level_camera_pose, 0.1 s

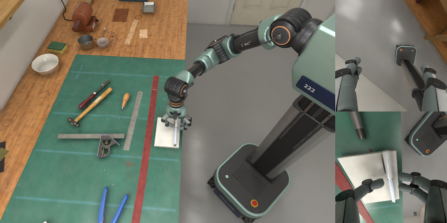R 38 869 498, 3 98 -18, 99 -6 -14, 27, tips 0 -22 129, 12 22 131, -12 21 131. L 578 548 34, 0 100 0, -65 0 76, 126, tips 0 75 145, 12 -74 147, -12 -74 147. Camera 899, 0 83 56, 100 0 0
R509717375503598482599494486027t500500500i500500500m500500500 L645637258500600500435500576126t500500500i500500500m500500500

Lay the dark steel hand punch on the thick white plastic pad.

R508712381503599485599495487028t500499500m500501500
